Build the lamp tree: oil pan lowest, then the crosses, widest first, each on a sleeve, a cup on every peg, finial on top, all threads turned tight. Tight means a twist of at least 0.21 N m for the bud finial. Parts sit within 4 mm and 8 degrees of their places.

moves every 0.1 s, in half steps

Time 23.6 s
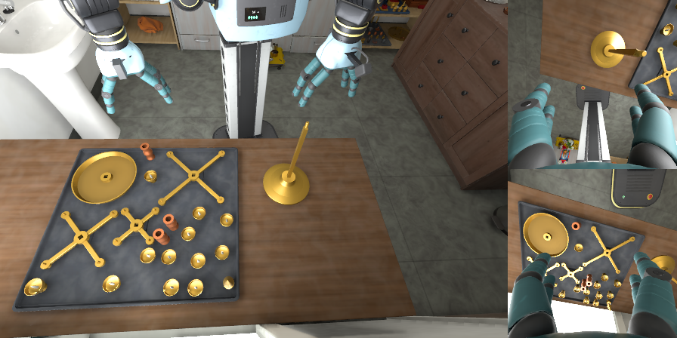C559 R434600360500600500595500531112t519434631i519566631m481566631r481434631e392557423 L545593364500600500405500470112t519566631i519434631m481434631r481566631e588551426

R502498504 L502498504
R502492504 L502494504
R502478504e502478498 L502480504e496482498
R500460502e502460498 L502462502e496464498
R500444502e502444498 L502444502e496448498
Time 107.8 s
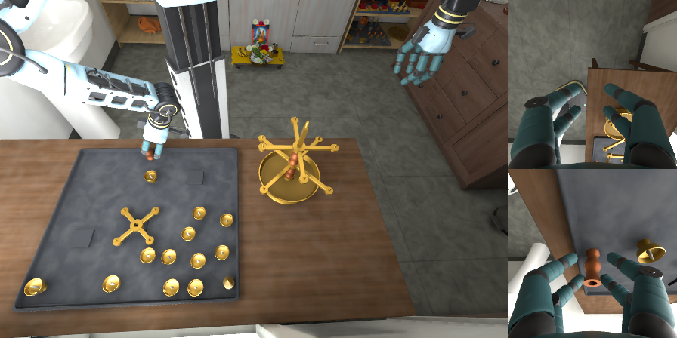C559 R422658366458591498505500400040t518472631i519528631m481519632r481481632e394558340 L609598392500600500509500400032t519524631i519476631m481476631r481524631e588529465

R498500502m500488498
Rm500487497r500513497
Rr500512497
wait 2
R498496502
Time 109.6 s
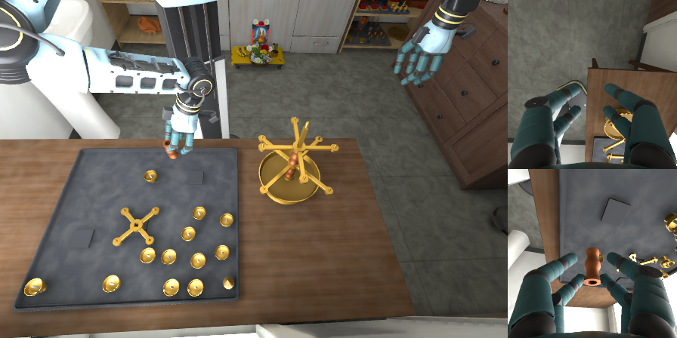C559 R451635355461591485537500407040t518472631i519528631m481518633r481482633e411552333 L609598392500600500509500400032t519524631i519476631m481476631r481524631e588529465

R636418456500434500500e605460485
R634412460498434500500e598452490
R631406466498434500500
R628400473498432500500
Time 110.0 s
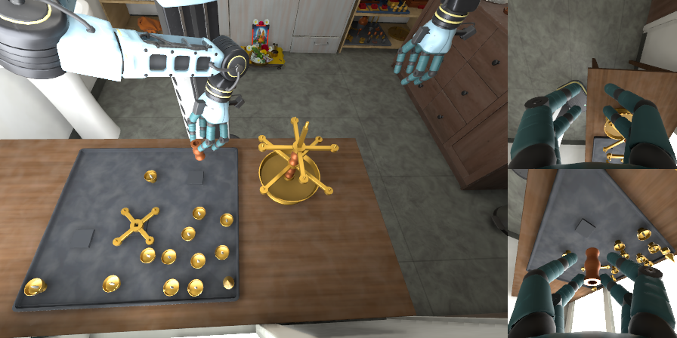C559 R470624348468591473564500423040t518472631i519528631m481518633r481482633e426545331 L609598392500600500509500400032t519524631i519476631m481476631r481524631e588529465

R625398483500432500500
R624396491500434500500
R625396497498434500500
R626398505498434498500
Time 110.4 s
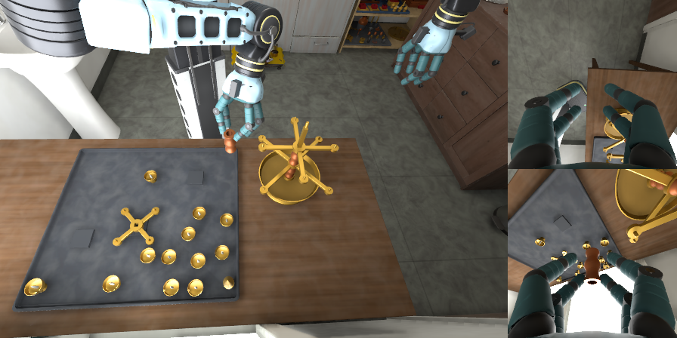C559 R494606345481591462590501456040t518472631i519528631m481518633r481482633e438536332 L609598392500600500509500400032t519524631i519476631m481476631r481524631e588529465

R628400509498434498500e574446525
R627402513500436498500e569444529
R627404515500440498500
R619416516500454498500
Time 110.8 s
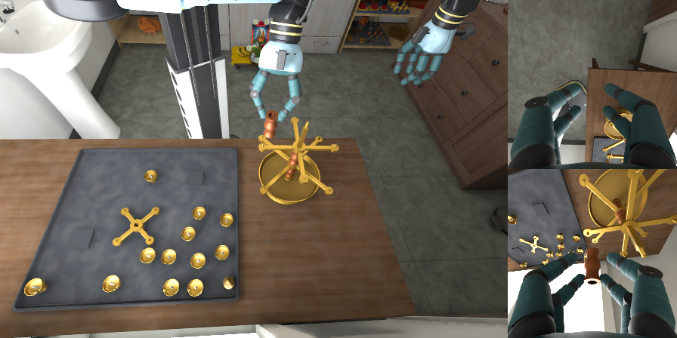C559 R515590347495591458599501490040t518472631i519528631m481518633r481482633e450528336 L609598392500600500509500400032t519524631i519476631m481476631r481524631e588529465

R605428517498468498500
R583452514498482498500
R561472511498490498500
R535488506
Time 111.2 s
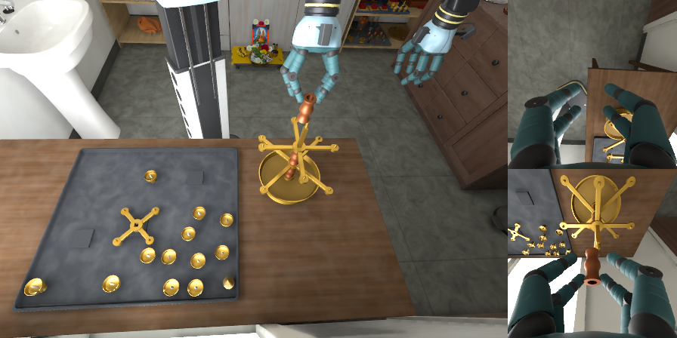C559 R531581349501591458600501504040t518472631i519528631m481518633r481482633e460524342 L609598392500600500509500400032t519524631i519476631m481476631r481524631e588529465

hold
hold
hold
hold
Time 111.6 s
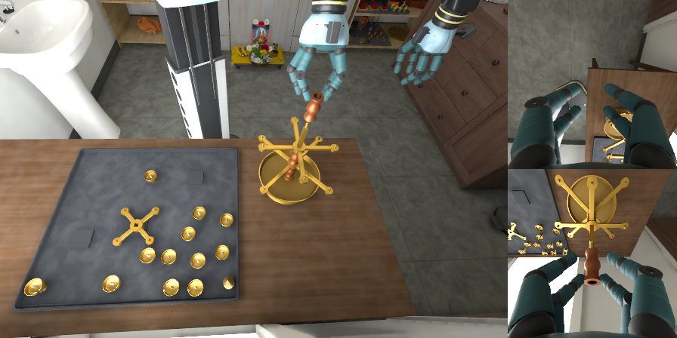C559 R533581349502591458600500505040t518472631i519528631m481518633r481482633e461524343 L609598392500600500509500400032t519524631i519476631m481476631r481524631e588529465

hold
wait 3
R494498501
hold
hold
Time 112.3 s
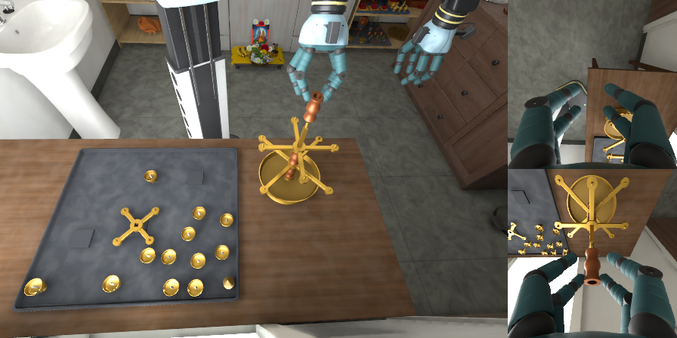C559 R533581349502590457600500505040t518472631i519528631m481518633r481482633e461525343 L609598392500600500509500400032t519524631i519476631m481476631r481524631e588529465

hold
R496502502498500502500
R496508502494500501500
R496512502
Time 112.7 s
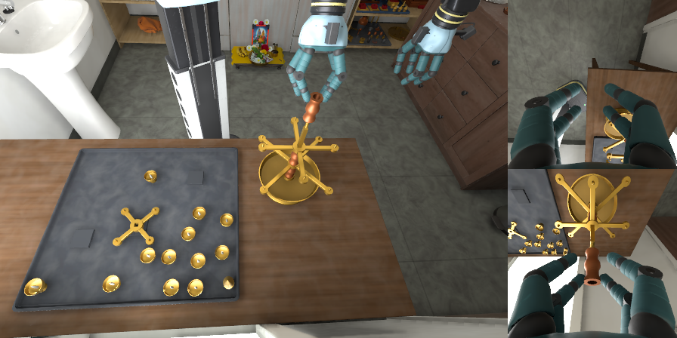C559 R533581349502590456600501505040t518472631i519528631m481518633r481482633e461525343 L609598392500600500509500400032t519524631i519476631m481476631r481524631e588529465

R496514502
R496516502
R496520502
R498522502
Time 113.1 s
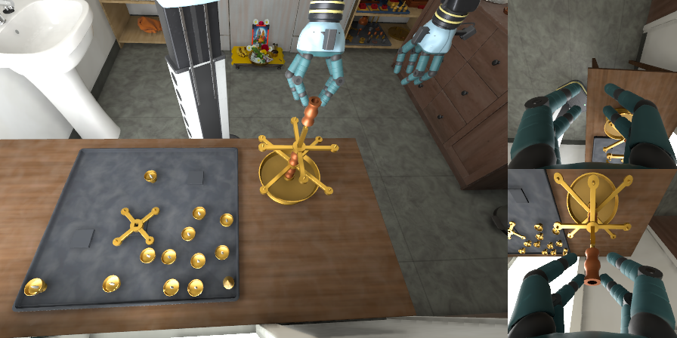C559 R533584349502589455600501505040t518472631i519528631m481518633r481482633e462526344 L609598392500600500509500400032t519524631i519476631m481476631r481524631e588529465

R498524502
R498526502
R496528502
R496534502
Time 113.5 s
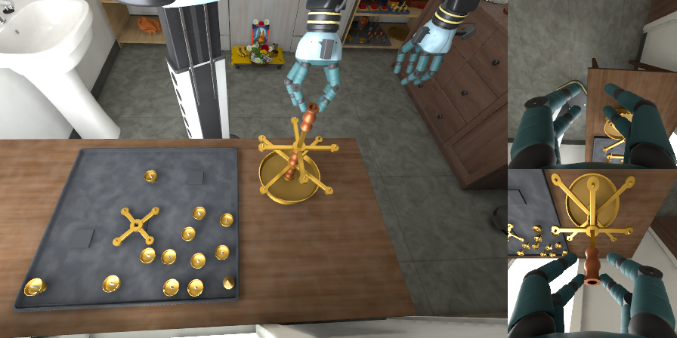C559 R533589349501589455600501505040t518472631i519528631m481518633r481482633e462528344 L609598392500600500509500400032t519524631i519476631m481476631r481524631e588529465

R496542500
R496558500e509524505
R496570502
R496570502
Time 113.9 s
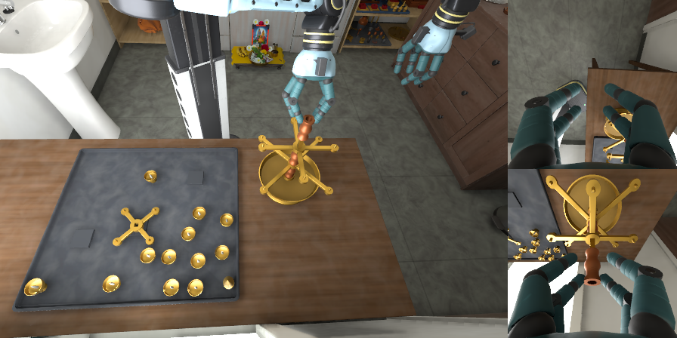C559 R533598349501589455600501505040t518472631i519528631m481518633r481482633e463532344 L609598392500600500509500400032t519524631i519476631m481476631r481524631e588529465

R496560502
R496544502
R496528502
hold
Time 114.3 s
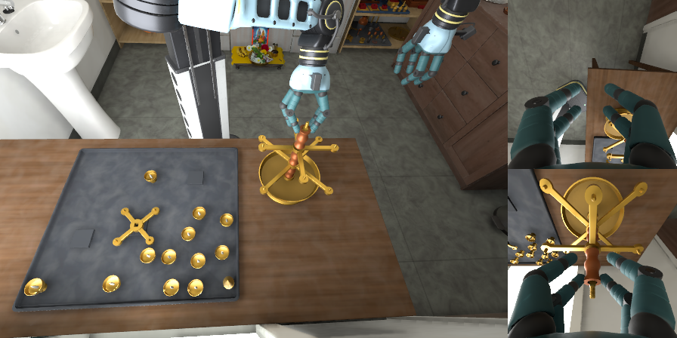C559 R533606349501589455600501505040t518472631i519528631m481518633r481482633e464536345 L609598392500600500509500400032t519524631i519476631m481476631r481524631e588529465

hold
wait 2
Rm500491497r500509497
Rm500497499r500503499
Rt500499500i500501500m500501500r500499500
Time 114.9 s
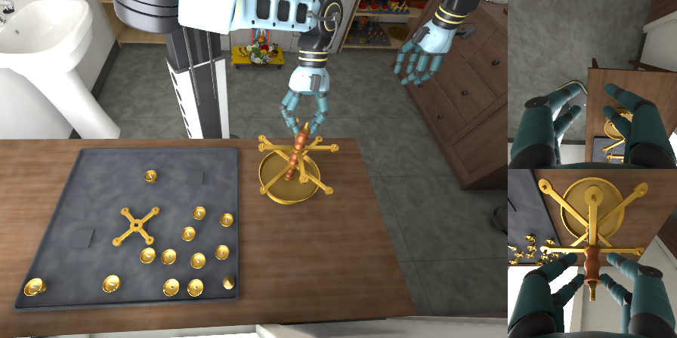C559 R533606349502589455600501505040t518472631i519528631m481519633r481481633e464536345 L609598392500600500509500400032t519524631i519476631m481476631r481524631e588529465

Rt500496500i500504500m500503500r500497500
Rt500494500i500506500m500505500r500495500
Rm500515498r500485498
Rt500501500i500501500m500512498r500488498
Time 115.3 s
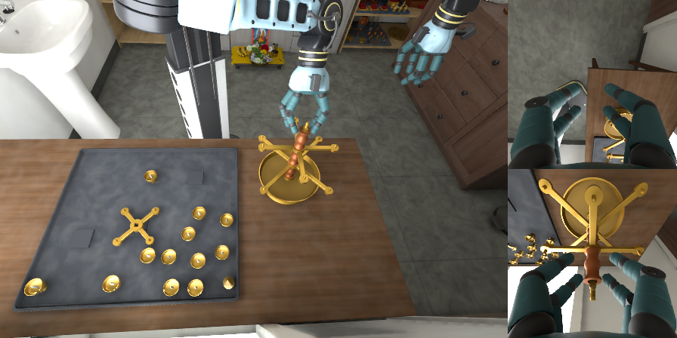C559 R533606349502589455600501505049t518467631i519532631m481525633r481475633e464536345 L609598392500600500509500400032t519524631i519476631m481476631r481524631e588529465

Rt500502500i500499500m500507498r500493498
hold
R498496502
R498492504m500499500r500501500
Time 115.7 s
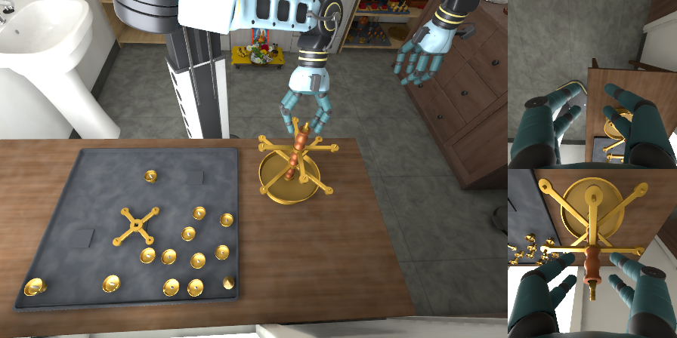C559 R533606349502589455600501505047t518469631i519532631m481532631r481468631e464536345 L609598392500600500509500400032t519524631i519476631m481476631r481524631e588529465

R497484510
R494476515
R489468527
R477466538
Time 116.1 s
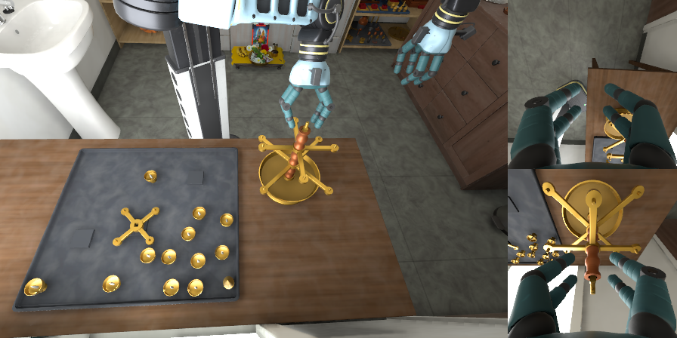C559 R533603351502589455600500505047t518469631i519532631m481531631r481469631e464535345 L609598392500600500509500400032t519524631i519476631m481476631r481524631e588529465

R455474539500502500500
R429488534502506500500e469488476
R396510514508512501500e442498461
R368532494512520501500e412508447
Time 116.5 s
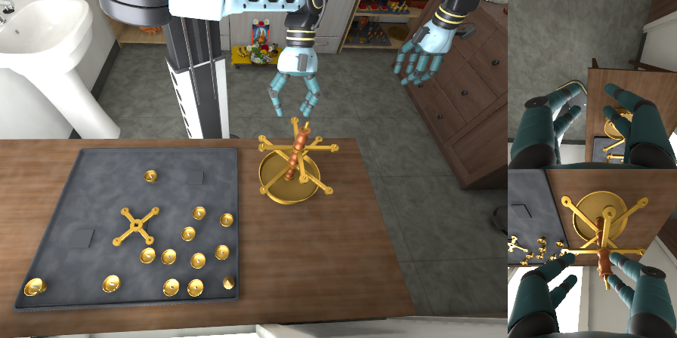C559 R526600357502590455600500504047t518469631i519532631m481531631r481469631e459533341 L609598392500600500509500400032t519524631i519476631m481476631r481524631e588529465

R350550472516526500500e386518442
R344562457518532500500e370524446
R346570443520534500500e354528454
R349574433522536499500e345526467
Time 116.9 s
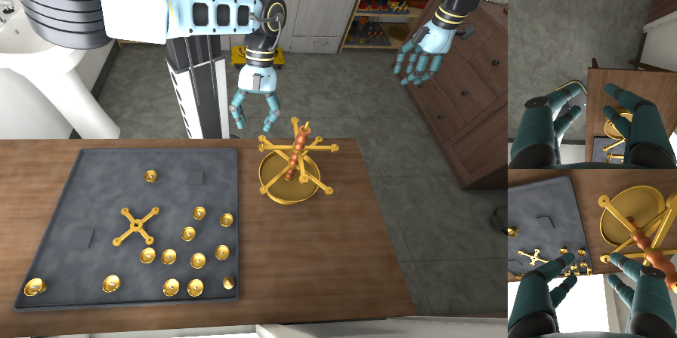C559 R500609351496593464599499488047t518469631i519532631m481531631r481469631e440536332 L609598392500600500509500400032t519524631i519476631m481476631r481524631e588529465

R354578426520536498500e343524481
R359580420521536496500e345520495
R361580415519536494500
R364580411519536494500
